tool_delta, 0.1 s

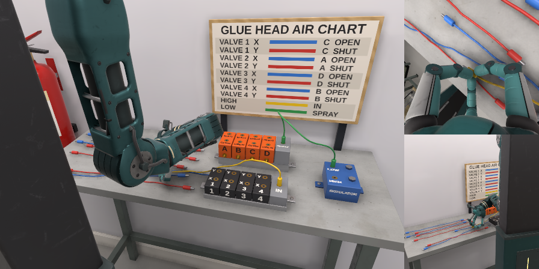R -157 506 687, -41 90 18, 88 44 -19, 8, tips 0 -6 132, 13 7 136, -13 8 137. Base. Camera 534, -3 48 87, 100 5 0

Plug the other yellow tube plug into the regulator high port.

R506487462493517494492t500501500i489494493m511494492 B500500500
